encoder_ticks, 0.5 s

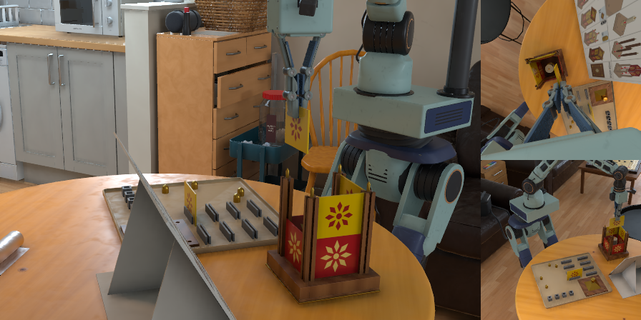R joints -23 34 -3 75 4 69 -49, 567 220 316, 2 5 -100, 93 -38 0, 2. Torso joints 382. Base. Camera 1332 952 535, -63 -72 -29, -76 65 2
1785,2433,2013,2904,2095,2834,1496,2,382,0,0,2048

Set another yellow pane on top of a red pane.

1774,2481,2021,2882,2098,2797,1511,0,382,0,0,2048
